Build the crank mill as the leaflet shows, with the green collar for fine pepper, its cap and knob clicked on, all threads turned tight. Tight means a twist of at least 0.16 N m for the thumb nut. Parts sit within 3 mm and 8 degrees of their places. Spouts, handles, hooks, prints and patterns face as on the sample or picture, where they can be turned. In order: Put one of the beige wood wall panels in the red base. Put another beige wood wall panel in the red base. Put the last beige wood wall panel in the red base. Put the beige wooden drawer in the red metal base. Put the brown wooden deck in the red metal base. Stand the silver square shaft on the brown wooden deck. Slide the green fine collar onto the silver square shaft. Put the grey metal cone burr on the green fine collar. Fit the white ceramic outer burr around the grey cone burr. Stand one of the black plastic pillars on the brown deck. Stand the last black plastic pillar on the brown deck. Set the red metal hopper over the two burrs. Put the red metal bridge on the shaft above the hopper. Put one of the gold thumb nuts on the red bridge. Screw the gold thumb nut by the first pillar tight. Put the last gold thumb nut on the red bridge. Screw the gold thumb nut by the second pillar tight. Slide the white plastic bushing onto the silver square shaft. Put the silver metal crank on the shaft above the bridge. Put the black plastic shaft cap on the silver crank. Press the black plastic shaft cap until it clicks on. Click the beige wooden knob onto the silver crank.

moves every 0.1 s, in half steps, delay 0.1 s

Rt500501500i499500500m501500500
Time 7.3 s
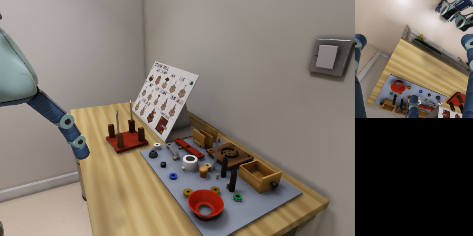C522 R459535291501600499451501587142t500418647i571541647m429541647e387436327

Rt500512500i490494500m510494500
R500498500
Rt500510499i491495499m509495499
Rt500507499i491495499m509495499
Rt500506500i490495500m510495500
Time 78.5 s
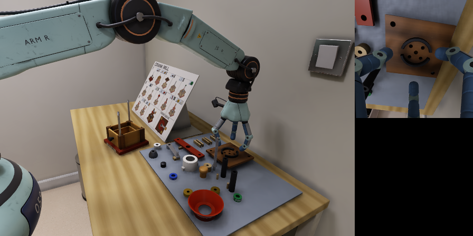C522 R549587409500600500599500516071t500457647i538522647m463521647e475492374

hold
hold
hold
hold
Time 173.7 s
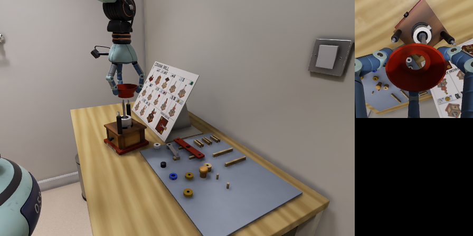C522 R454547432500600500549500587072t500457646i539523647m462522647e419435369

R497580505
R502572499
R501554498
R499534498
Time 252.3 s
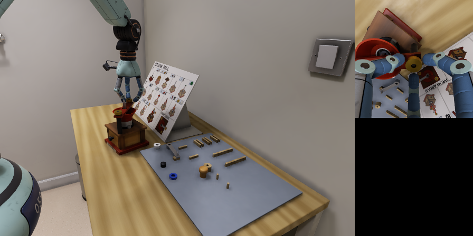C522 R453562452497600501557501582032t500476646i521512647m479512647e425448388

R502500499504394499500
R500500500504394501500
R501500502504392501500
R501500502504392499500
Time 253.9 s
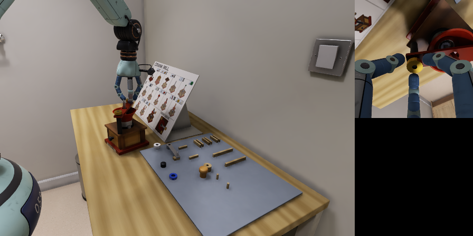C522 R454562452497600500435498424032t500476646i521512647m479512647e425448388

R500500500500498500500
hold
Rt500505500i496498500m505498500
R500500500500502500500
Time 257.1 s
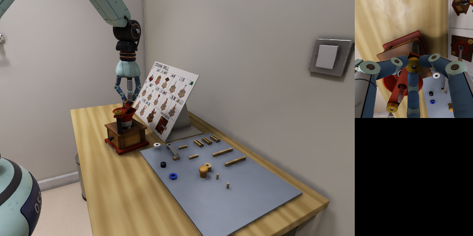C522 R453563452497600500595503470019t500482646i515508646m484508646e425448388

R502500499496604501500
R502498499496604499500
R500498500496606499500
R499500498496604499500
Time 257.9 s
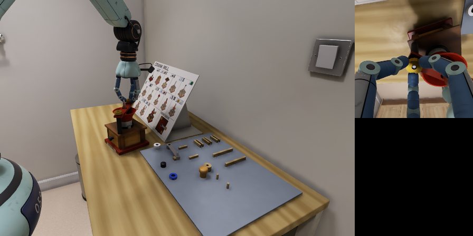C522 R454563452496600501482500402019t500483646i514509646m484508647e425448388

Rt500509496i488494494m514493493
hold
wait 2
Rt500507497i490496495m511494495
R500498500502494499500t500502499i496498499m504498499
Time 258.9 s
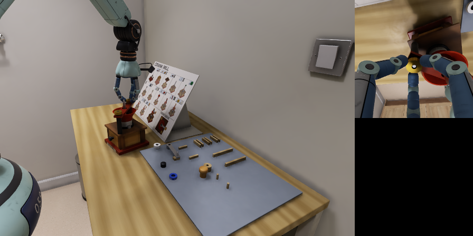C522 R453562452497600501487500401024t500481646i517510647m482509647e425448388

R500500500502410499500m498502500
R499500498504400501500i502501500
R499500498504394501500t500499500
R500500500504394499500
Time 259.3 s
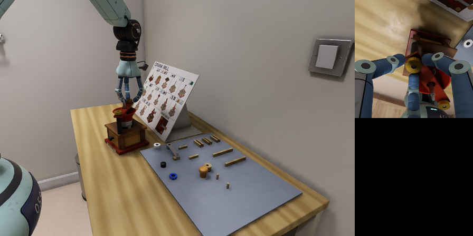C522 R453562452497600500550502413031t500477646i520511647m479512647e425448388

R500500500504394499500
R500500500504392501500
R502500499504394501500
R502500499504394501500
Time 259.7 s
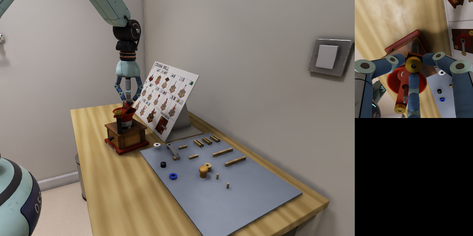C522 R453562452497600501597503475032t500476646i521512647m479512647e425448388

R500500500504394501500
R500500500504394499500
R502500499504394499500
R502500499504394501500
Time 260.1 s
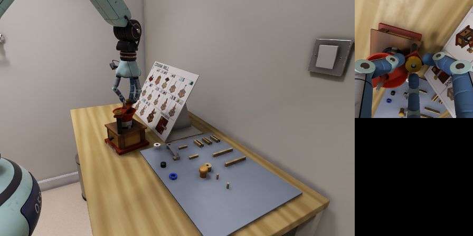C522 R454562452497600501585502552032t500476646i521512647m479512647e425448388

R500500500504392501500
R500500500504394499500
R500500500504394499500
R500500500504392499500
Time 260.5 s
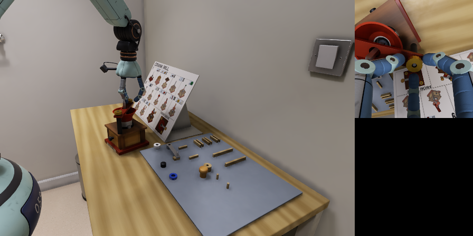C522 R454562452497600501523500597032t500476646i521512647m479512647e425448388

R500500500504392499500
R501500502504392499500
R501500502502392501500
R501500502502392501500
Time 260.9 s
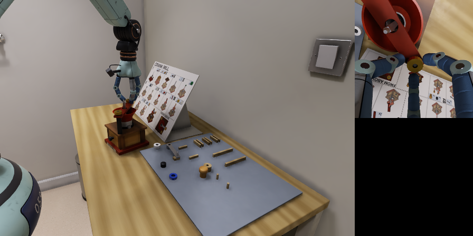C522 R454562452497600501446498584032t500476646i521512647m479512647e425448388

R500500500504394499500
R500500500506394498500
R498500501504394501500
R500500500504394501500
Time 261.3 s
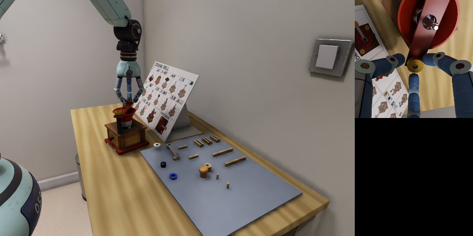C522 R454562452497600501402497519032t500476646i521512647m479512647e425448388

R500500500504394499500
R500500500504396499500
R498500501504414499500
R500500500502438501500
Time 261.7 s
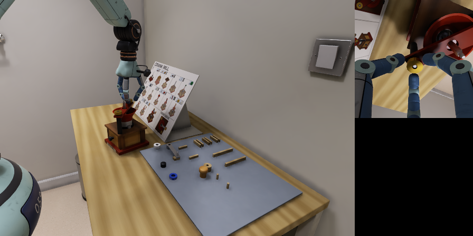C522 R454562452497600500417498444032t500476646i521512647m479512647e425448388

R500500500500466500500
hold
hold
hold
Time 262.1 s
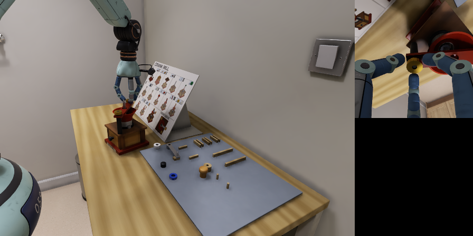C522 R454563452497600500437498422032t500476646i521512647m479512647e425448388

R500500500500502500500t500504500i496498500m506497499
R500500500500504500500
R500500500500504500500t500504500i496498500
R500500500500508500500t500504500i495497500m500500499
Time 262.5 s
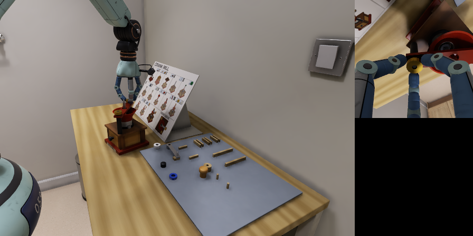C522 R454563452497600500436498424025t500479646i518510647m482510647e425448388

R500500500500526500500t500504500m500500499
R500500500498550501500t500504500i500500499
R500500500498578501500t500502499i495498498m503498499
R501502502496598501500t500507497i488494494m510494496
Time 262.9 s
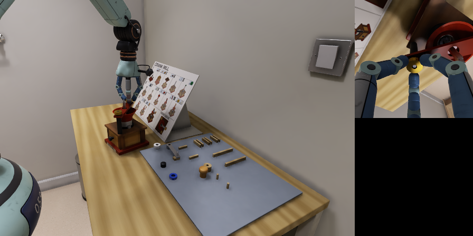C522 R454563452497600500417498444023t500482647i517509647m482511646e425448388

R500500500496608501500t500512494i480490490m517490492
R500500500496610499500t500514493i478489488m517490490
R502500499496612499500m516491491
R500500500496612499500
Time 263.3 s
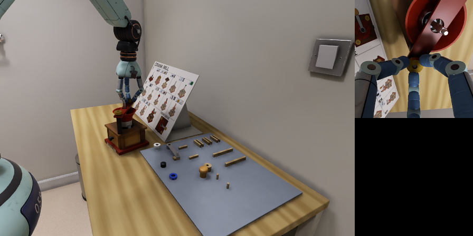C522 R454563452497600501402497520019t500484646i516508647m485509645e425448388

R500500500496612501500i479490488
R500500500496612501500
R501500502496610501500
R501500502496610499500
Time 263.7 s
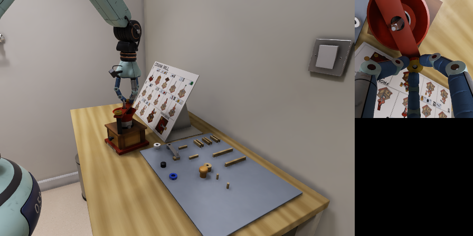C522 R454563451497600501450498586019t500484646i517508647m485509645e425448388

R501500502496612499500
R501500502496612501500
R501500502496612501500
R501500502496610501500
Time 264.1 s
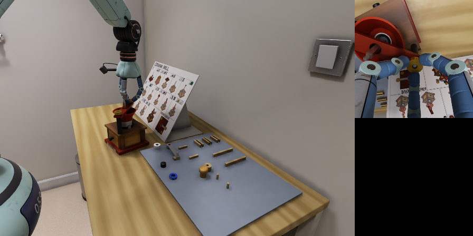C522 R454563451497600501531500595019t500483646i518507647m486509645e425448388

R501500502496610499500i477493488m513492493
R501500502496612499500i476495488m512490493
R502500501496612501500i476499489m510486493
R502498501496612501500t501514493i476502490m509484493
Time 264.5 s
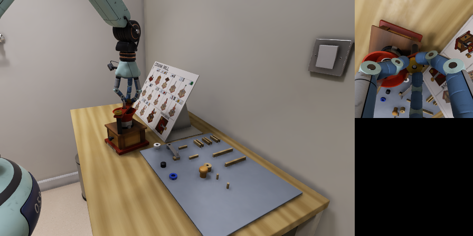C522 R453563452497600500591503542018t500484646i517501646m489514645e425448388

R502498501496612499500t501514493i476503490m509482492
R502500499496606499500t501513493i475504490m508480492
R500500500500490500500t501513493i475506490m508478491
Rt501513493i475507490m507476491
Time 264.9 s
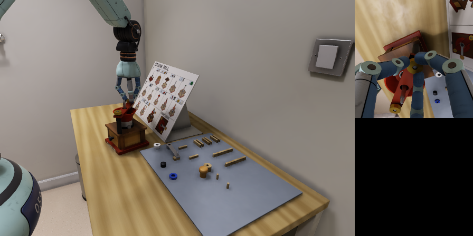C522 R453563452497600500596503474018t500484646i517500645m489515645e425448388

hold
hold
Rt501512494i477504490m511478490
hold
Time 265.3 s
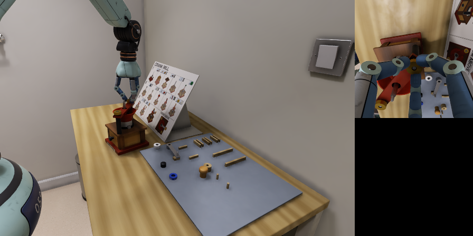C522 R454563452497600500600503497018t500485645i515504646m484513646e425448388

Rt501507497i487502495m507487495
Rt500501500i499500500m501499500
Rt500498500i502501500m499501500
Rt500496500i503502500m497501500
Rt500493500i506506500m494501500
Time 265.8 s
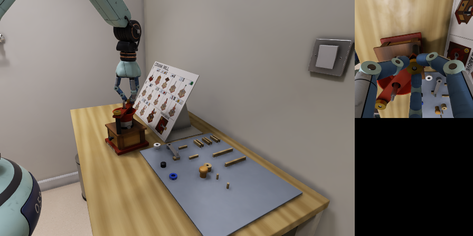C522 R453563452497600500600503497021t500484646i517504646m484515646e425448388

Rt500493500i506508500m492500500
R500498500m495499500
Rt500497500i502504500m499498500
Rt500499501
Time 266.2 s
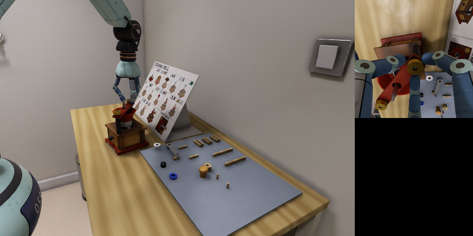C522 R453563452497600500600503497035t500476646i522511646m477515646e425448388

Rt500499501
hold
hold
R500486500
R503470497
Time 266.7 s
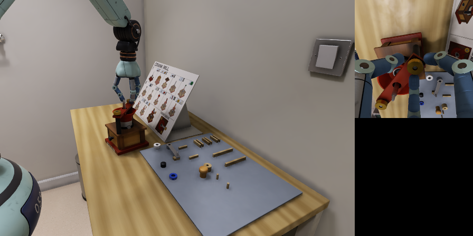C522 R453562452497600500600503497035t500475647i523512646m478513646e425448388

R515456486500498500500
R529454471500496500500
R550472455500494500500
R566498440499492498500
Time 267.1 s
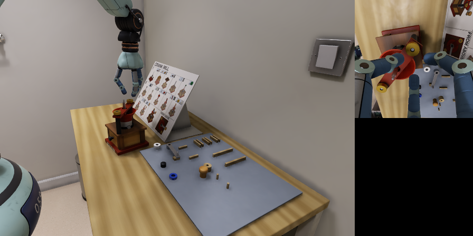C522 R458554447497600500600503499035t500475647i523512646m478513646e425445383

R573520434499490498500
R569532435499490498500
R565546442499492498500
R558560448499492498500
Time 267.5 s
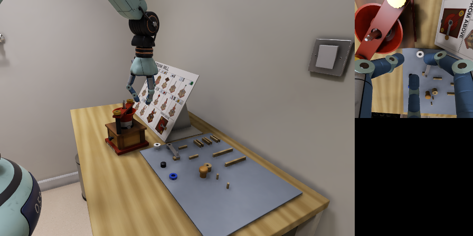C522 R473558433498600500600502506035t500475647i523512646m478513646e431444378

R546576458499490498500
R533586468499490498500
R520590482501494498500
R510586493501496498500
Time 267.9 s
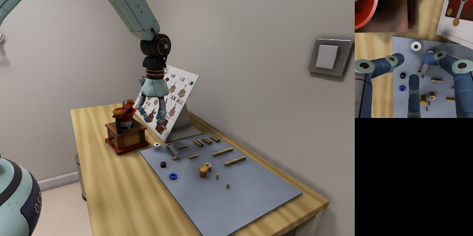C522 R482575425499600500599501512035t500475647i523513646m478513646e440450379

R503574497
R499560498
R500540500499500498500
R500524500
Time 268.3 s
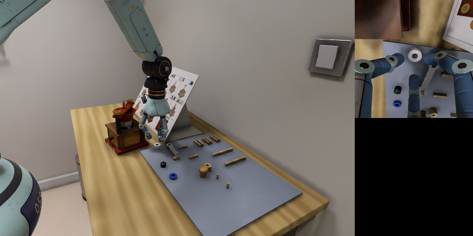C522 R483590424499600500599501514035t500475647i523513646m478513646e446458384

R500512500
hold
hold
hold
R499512502500498500500
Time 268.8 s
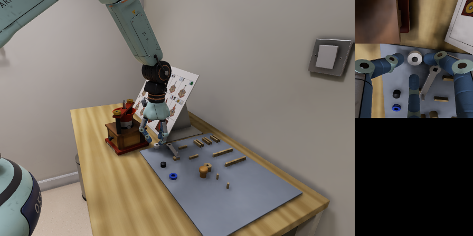C522 R483593424500600500599500514035t500475647i523513646m478513646e447460386

R499522504
R501524504
R502518501
R500510500
